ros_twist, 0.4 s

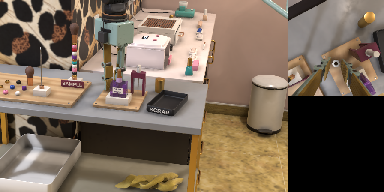R 719 -756 837, 0 0 -100, -83 56 0, 38. Camera 340 844 1424, 15 -92 -35, -98 -18 4

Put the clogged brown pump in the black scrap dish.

twist: {linear: {x: 0.000, y: 0.000, z: 0.010}, angular: {x: 0.00, y: 0.00, z: 0.00}}
gripper: {position: 0.040}
